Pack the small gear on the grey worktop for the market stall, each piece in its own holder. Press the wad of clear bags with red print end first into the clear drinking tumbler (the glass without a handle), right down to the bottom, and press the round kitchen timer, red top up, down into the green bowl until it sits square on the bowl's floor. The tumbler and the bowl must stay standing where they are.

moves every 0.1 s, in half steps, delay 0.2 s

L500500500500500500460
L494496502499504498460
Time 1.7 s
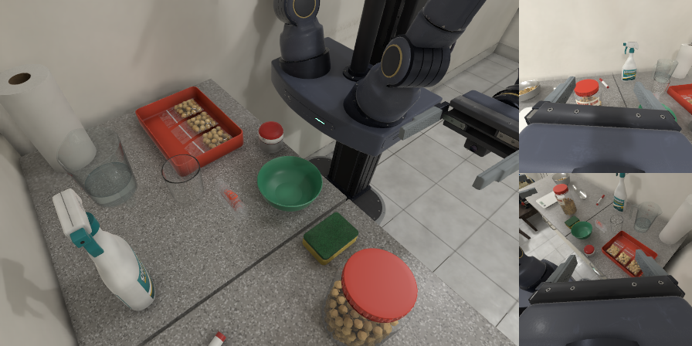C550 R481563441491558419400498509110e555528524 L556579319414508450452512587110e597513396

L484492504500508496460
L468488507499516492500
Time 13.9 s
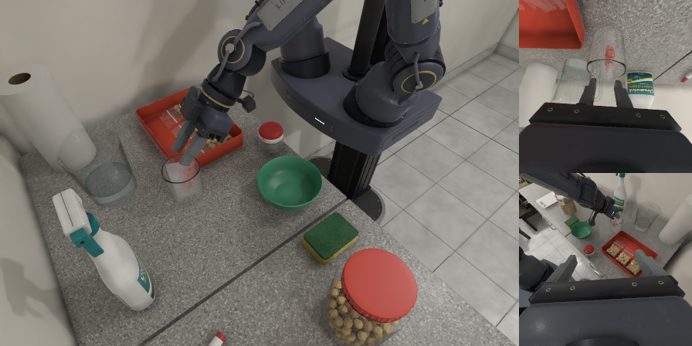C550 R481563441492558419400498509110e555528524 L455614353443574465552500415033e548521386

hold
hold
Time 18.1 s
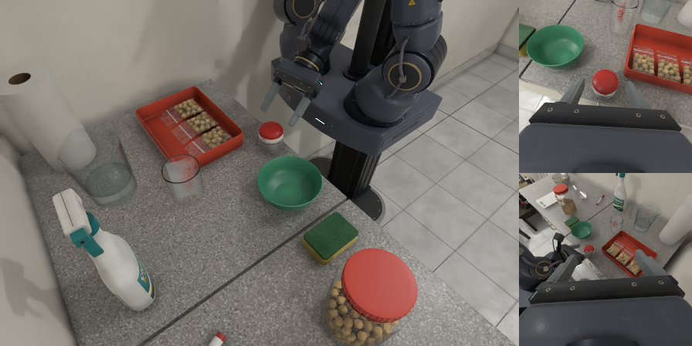C550 R481563441491558419400498509110e555528524 L504626393449563441424500566076e554516413

L487542484
L491530489
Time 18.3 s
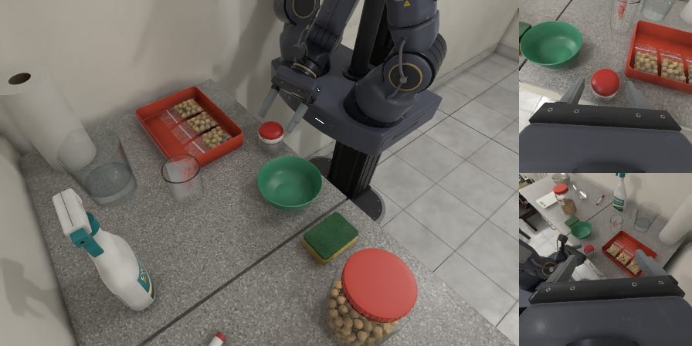C550 R481563441491558419400498509110e555528524 L503629392449563441424500565076e550518414

L497516493
hold
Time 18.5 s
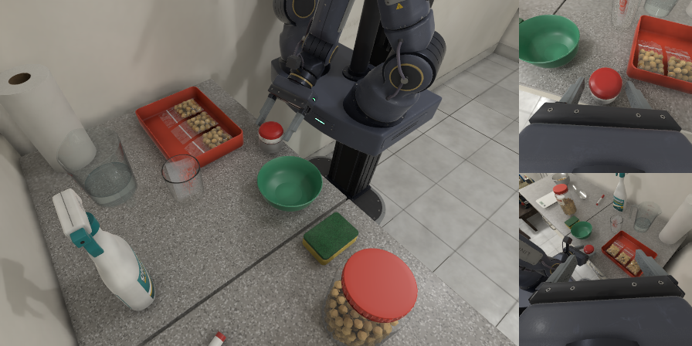C550 R480563441491558419400498509110e555528524 L501634390449563441424500565076e543521416

hold
hold
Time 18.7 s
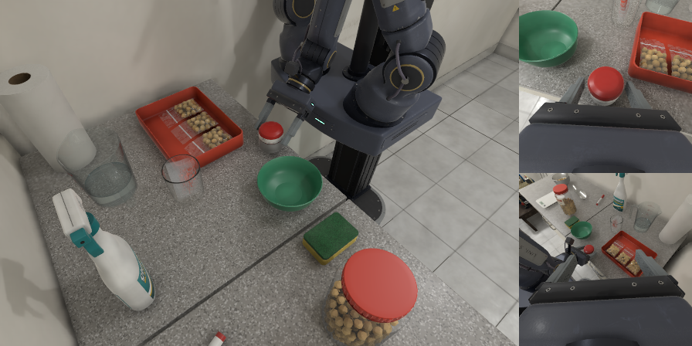C550 R480563441491558419400498509110e555528524 L500636389449563441424500565076e540522416

L500498500500500500474
hold
hold
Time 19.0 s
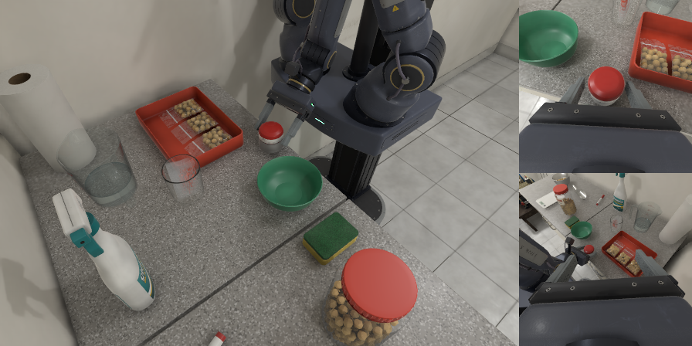C550 R481563441492558419400498509110e555528524 L500636389449563441424500565076e540522416

L502500499
hold
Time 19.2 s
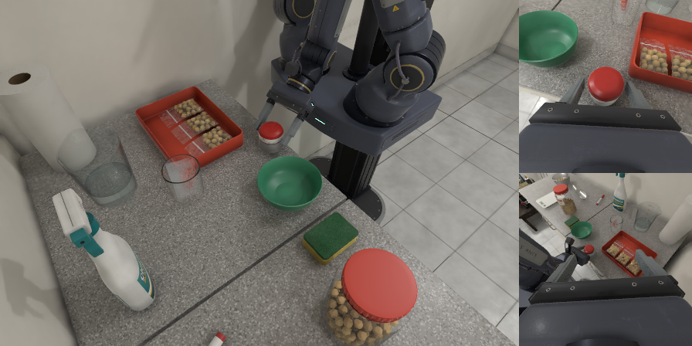C550 R481563441492558419400498509110e555528524 L500636389449563441424500565067e540522416

hold
L502498499
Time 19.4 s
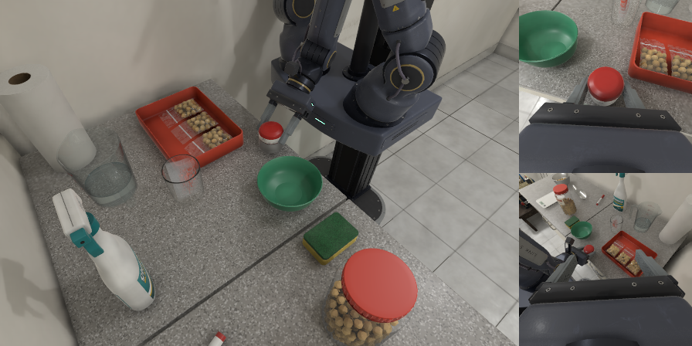C550 R481563441492558419400498509110e555528524 L500636390449563441424500565061e540522416

L501484497
L503466497
L504444494
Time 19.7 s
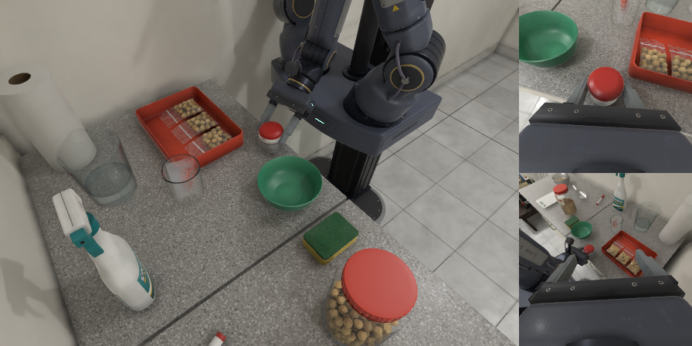C550 R480563441492558419400498509110e555528524 L500636389449563441424500565061e542522415

L505430487
L509430464
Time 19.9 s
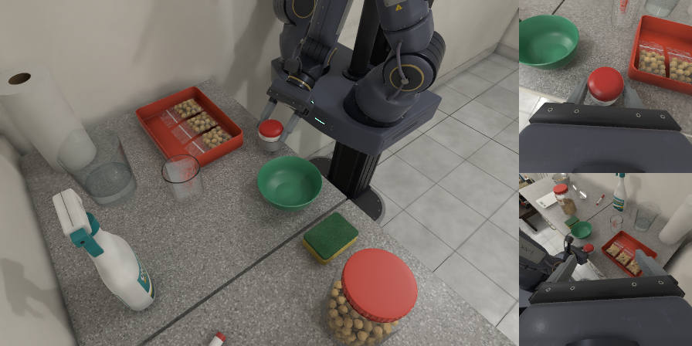C550 R480563441492558419400498509110e555528524 L500633389449563441424500565061e544520414

L515440437
L520466418
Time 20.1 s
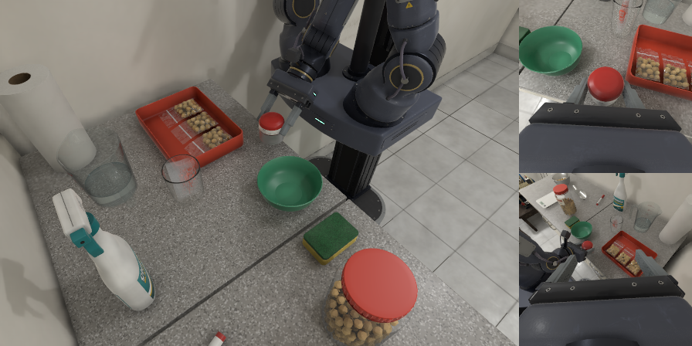C550 R480563441492558419400498509110e555528524 L501626388449563441424500565061e554516409

L523488408
L522500407
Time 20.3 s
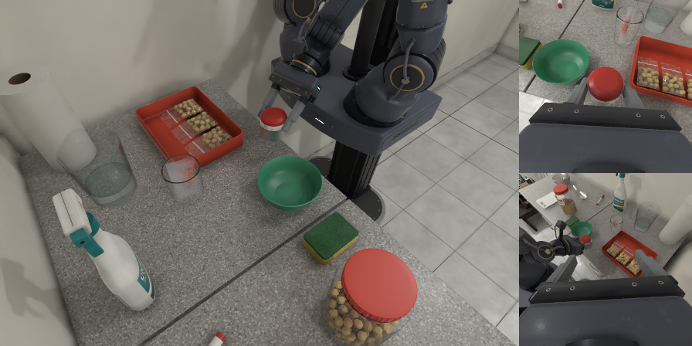C550 R481563441492558419400498509110e555528524 L503619380449563441424500566061e568513397

L522502407
L522502417
